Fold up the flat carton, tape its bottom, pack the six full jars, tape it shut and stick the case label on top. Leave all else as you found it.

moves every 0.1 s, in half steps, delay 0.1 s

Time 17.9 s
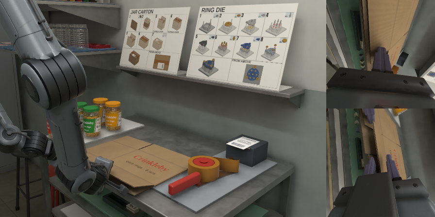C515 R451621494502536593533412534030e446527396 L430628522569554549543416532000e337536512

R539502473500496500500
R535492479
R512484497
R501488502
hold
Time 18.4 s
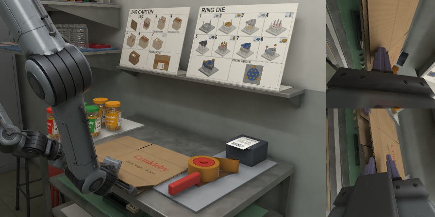C515 R458619491500536593532412534030e450524394 L430628522569554549543416532000e337536512

hold
R497500499500500500470
hold
hold
hold
hold
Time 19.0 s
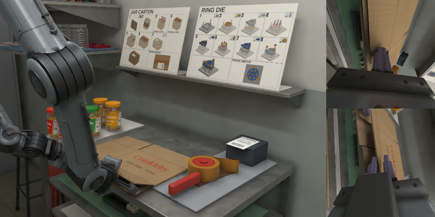C515 R457619491500536593532412534004e450524394 L430628522569554549543416532000e337536512

hold
hold
hold
L497502497
L498490505
L468478518e463494550
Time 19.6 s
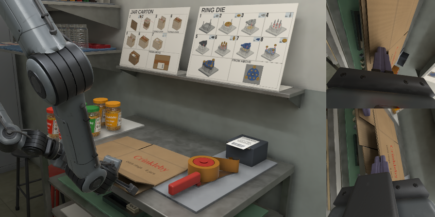C515 R457619491500536593532412534003e450524394 L430627522568555548545417532000e337536513

R497500497 L434474534499498503500e436490564
R480502489501502502500 L412486548499496503500e427488559
R464502476501504502500 L410500553499496503500e430486551
R459502470500504500500 L408506556497496503500e432482546
R462500472500504500500 L410508560498496501500e437478542
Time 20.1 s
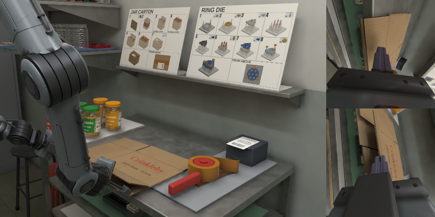C515 R452619487502536593533411533003e449524391 L410624533565558549546418535000e321533527

R476500484 L416516564498496501500e449478534
L427522559
L459514537
L486506513
hold
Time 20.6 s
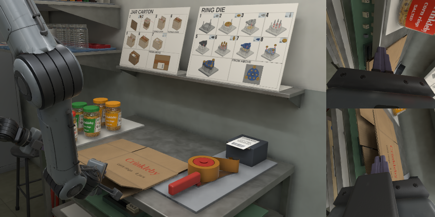C515 R448619485504536593533411532003e447524388 L393628547564559550546419537000e308528536

hold
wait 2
R501500502
R502500504
hold
hold
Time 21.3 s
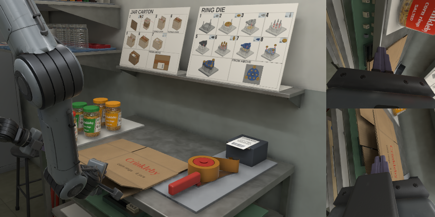C515 R449619485504536593533411533003e447524388 L393628547564559550546419537000e308528535

hold
L503520497500498500500
L507538495
L509534490
L507522491
L509510490
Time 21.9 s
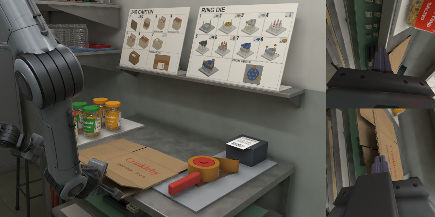C515 R449619485504536593533411533003e447524389 L394634545563559551545419537000e313532529

R500500500 L511502489
R500492500
R498484501499500503500
R495470504e524482490
R492458508e529476486
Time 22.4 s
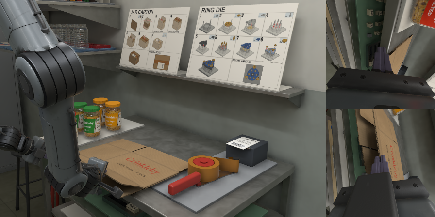C515 R449617485504536593533412533003e449523387 L395635544563559551546419537000e314532528

R488444514e531472481
R484434518e532470478 L503502497
R481426521 L507502491
R477420523 L513500486
R477418523 L524500475
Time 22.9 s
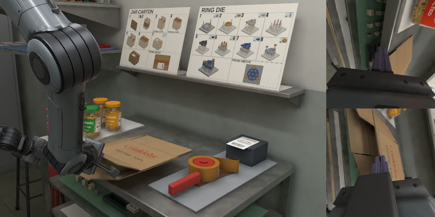C515 R446602487505538592532412535003e458515381 L395635544563559551546419537000e314532528

R475422523 L534500466
R472430527 L538498462
R467442531 L538498462
R461456536 L535498464
R458466539e503508523 L535498464
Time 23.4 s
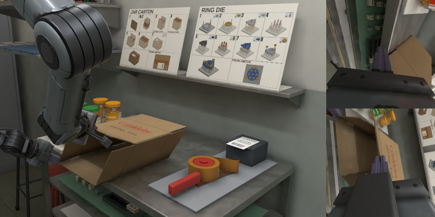C515 R440583494505537593533411533003e462509377 L403635537563559551546419537000e319534523

R457480542 L534502466
R454492545 L530504472
R444504552 L518504481
R434516560
R433526563
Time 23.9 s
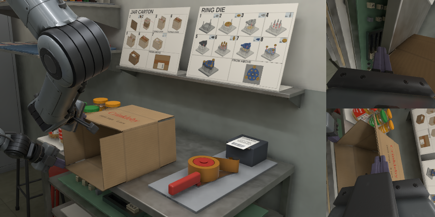C515 R427579507504536593533411533003e457518389 L410636529563559551546419537000e325536516

R438534559
R448538548e462534555
R460538539
R465538534
R466540532
